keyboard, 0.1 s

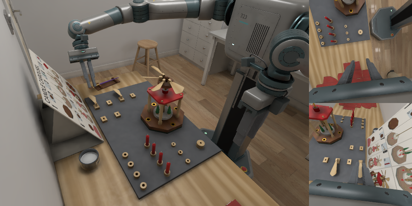R -265 505 752, 29 79 -54, -88 0 -48, 13. L 282 398 366, 0 100 -1, 85 1 53, 45. Base. Camera 622, 4 62 78, 100 -6 0

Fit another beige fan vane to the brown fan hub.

R> d2 f5 s3
